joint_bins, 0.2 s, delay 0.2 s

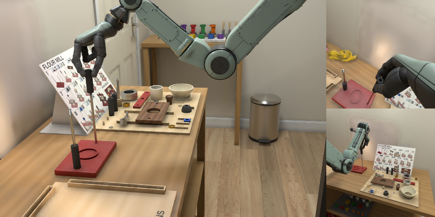R joints -41 34 97 17 -91 7, 524 508 270, -18 24 -95, 70 71 4, 12, tips 20 41 148, 31 72 150, 8 71 150, -13 52 68. Torso joints 741. Base. Camera -524 1048 582, 73 -58 -36, -63 -77 -3

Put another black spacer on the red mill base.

128 124 126 128 135 126 0 128 128 128 128 128 128 128 128 128 128 128 128 128 128 128 128
